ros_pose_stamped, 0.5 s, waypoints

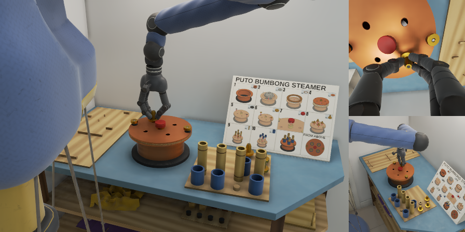R 639 -247 148, 7 3 -100, 33 94 5, 12, tips 0 -17 175, 15 13 175, -15 23 179. Base. Camera -616 -450 696, 91 9 -40, 10 -100 0
pose: {position: {x: 0.6391, y: -0.2469, z: 0.1478}, orientation: {x: 0.170, y: 0.985, z: 0.020, w: 0.031}}
gripper: {position: 0.0120}
thumb: {thumb_x: 0.0000, thumb_y: -0.0168, thumb_z: 0.1752}
index: {index_x: 0.0152, index_y: 0.0128, index_z: 0.1753}
middle: {middle_x: -0.0152, middle_y: 0.0226, middle_z: 0.1792}
base: {forward: 0.0000, left: 0.0000, turn_left: 0.000}

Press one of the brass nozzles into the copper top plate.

pose: {position: {x: 0.6377, y: -0.2471, z: 0.1323}, orientation: {x: 0.170, y: 0.985, z: 0.019, w: 0.031}}
gripper: {position: 0.0000}
thumb: {thumb_x: 0.0000, thumb_y: 0.0071, thumb_z: 0.1633}
index: {index_x: 0.0152, index_y: -0.0010, index_z: 0.1696}
middle: {middle_x: -0.0152, middle_y: -0.0033, middle_z: 0.1691}
